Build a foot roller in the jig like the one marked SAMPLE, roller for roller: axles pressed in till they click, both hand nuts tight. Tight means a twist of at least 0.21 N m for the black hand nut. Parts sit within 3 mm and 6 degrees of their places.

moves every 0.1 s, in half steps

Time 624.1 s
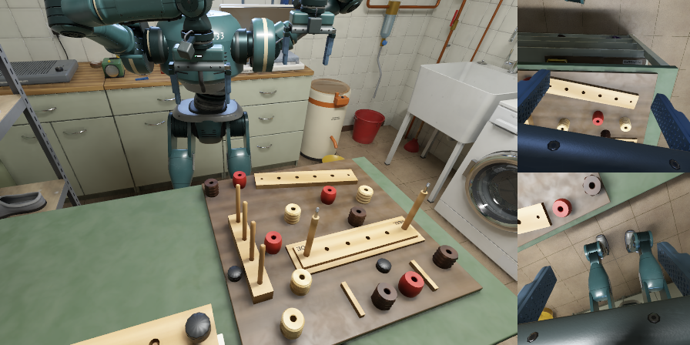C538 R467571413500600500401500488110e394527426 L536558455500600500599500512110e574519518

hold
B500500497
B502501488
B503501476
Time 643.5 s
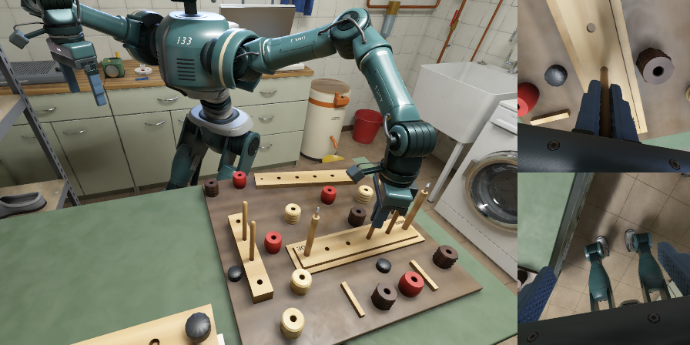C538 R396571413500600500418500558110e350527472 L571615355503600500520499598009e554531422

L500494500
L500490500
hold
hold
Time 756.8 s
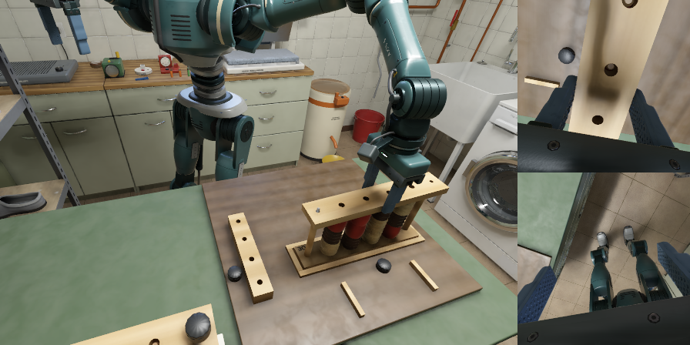C538 R396542413500600499418500558110e350499472 L564595352502600500470500595055e554507419

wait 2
L500504500
L500502500
L497502499
L496502498
L500502500
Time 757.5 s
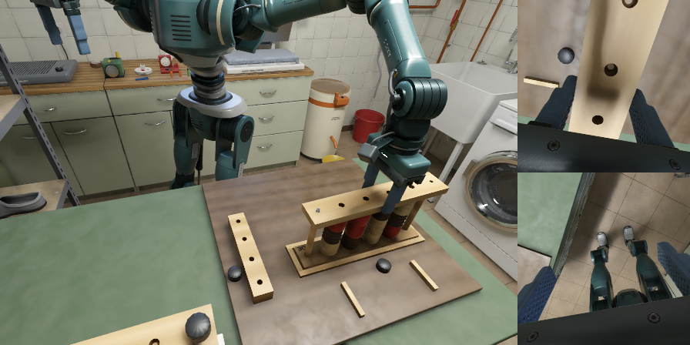C538 R396542413500600499418500558110e350499472 L564595352502600501469500595055e554507419

L505504501
L506504499
L501504495500498500500
L500504500500500500500
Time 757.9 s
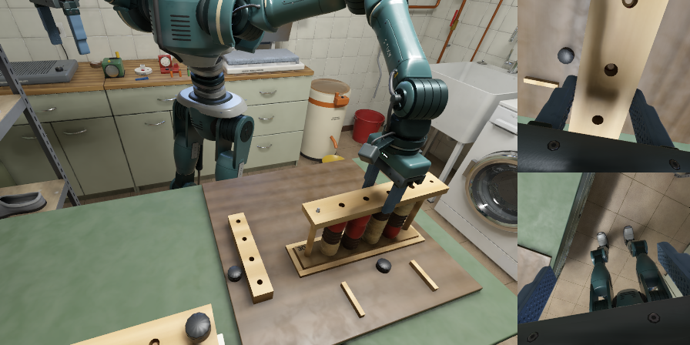C538 R396542413500600499418500558110e350499472 L564595352501600501469499595055e554507419

L499504505498502501500
L498506501
L497506495501502502500
L502506499501500502500
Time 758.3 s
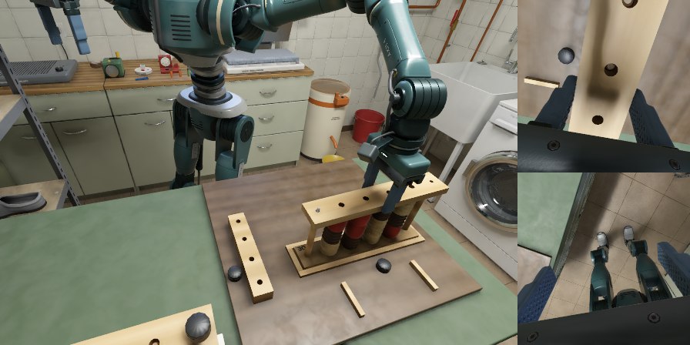C538 R396542413500600499418500558110e350499472 L564595352501600501470500595055e554507419

L505506504500496500500
L505506501
L505506497
L501502497501502497500
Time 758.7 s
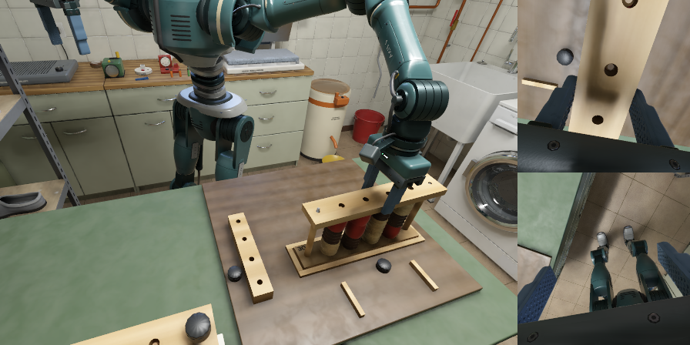C538 R396542413500600500418500558110e350499472 L564596352500600500469499595055e554508419

L495500503500504496500
L497502502
L503502501501500497500
hold
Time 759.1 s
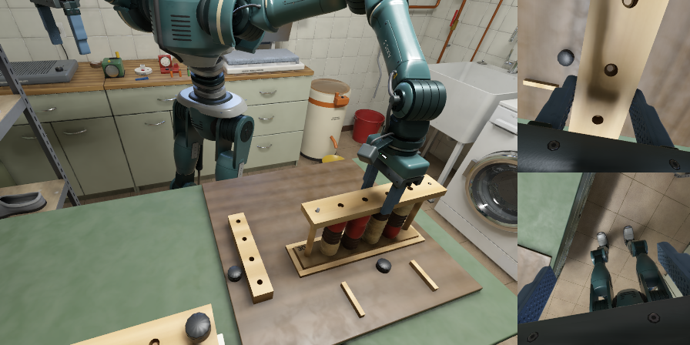C538 R396542413500600499418500558110e350499472 L564596352500600500470500595055e554507419

hold
hold
L502508499
L502514499501500497513
hold
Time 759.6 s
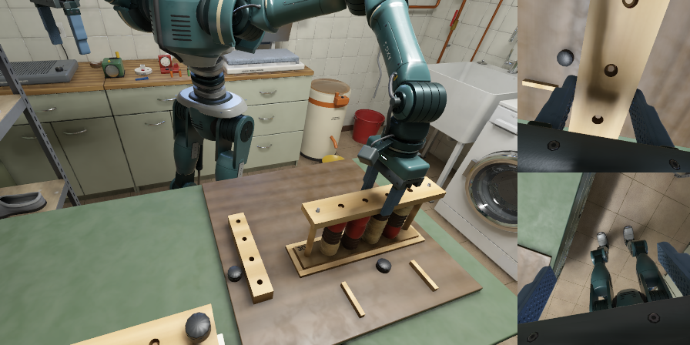C538 R396542413500600499418500558110e350499472 L564597352500600500470500595057e554508419

L502502499
L497482499
L490466494502500499479
L466466481
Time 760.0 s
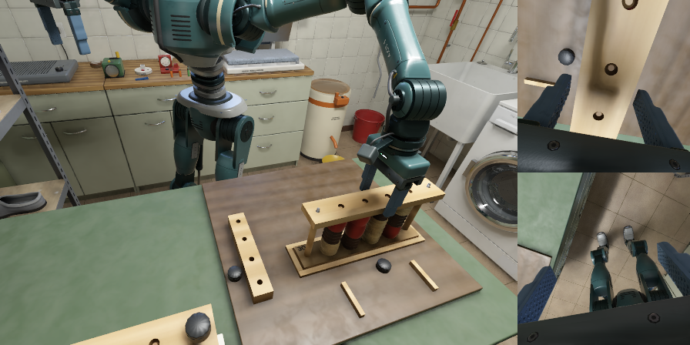C538 R396542413500600499418500558110e350499472 L563595352501600500470500595067e554507419

L442476464
L422484453500500500500
L415484448
L416484449
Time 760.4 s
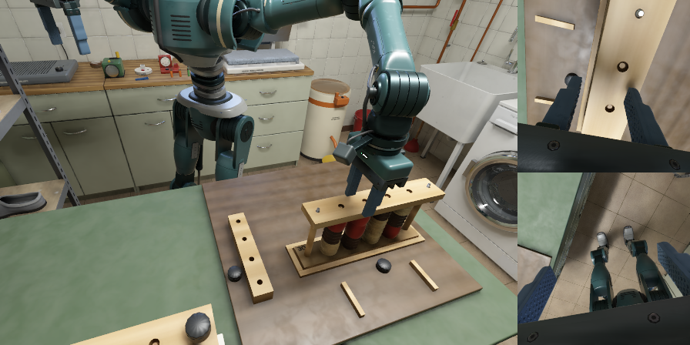C538 R396542413500600500418500558110e350499472 L549590343501600501470500595047e552510414

L425486453e494564469
L433492460498502501500e500608472
L440500468e494650473
L445508472497498499500e474644471
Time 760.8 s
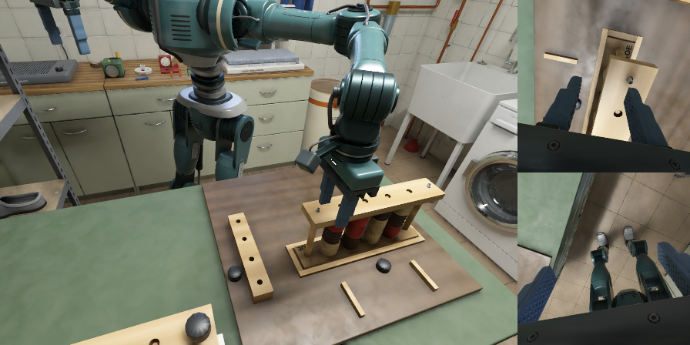C538 R396542413500600499418500558110e350499472 L535589335501600501470500595047e551531408

L438522476
L427544485
L423564494500502500500
L420574498
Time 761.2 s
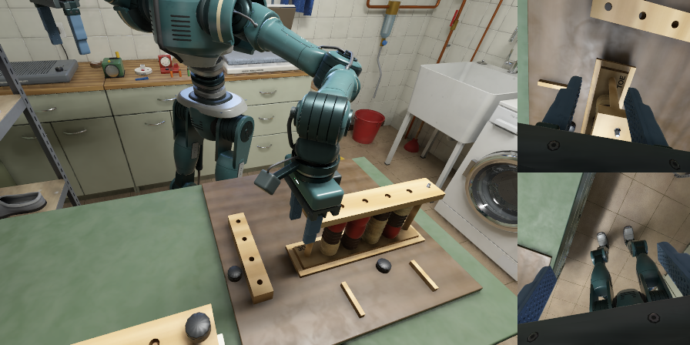C538 R396542413500600499418500558110e350499472 L520598332502600501469500595047e543549402

L422572497
L420574498
L423572498
L425570497
